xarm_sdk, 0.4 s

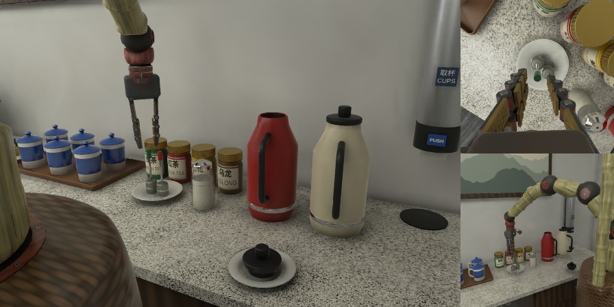R 697 321 173, 0 -1 -100, 70 -71 0, 32. Camera -94 -370 462, 84 45 -31, 47 -88 -2
arm.set_servo_cartesian([697.4, 321.5, 172.9, 179.8, 0.5, 44.7])
arm.set_gripper_position(205)

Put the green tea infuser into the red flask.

arm.set_servo_cartesian([697.9, 320.6, 145.4, 179.8, 0.5, 44.7])
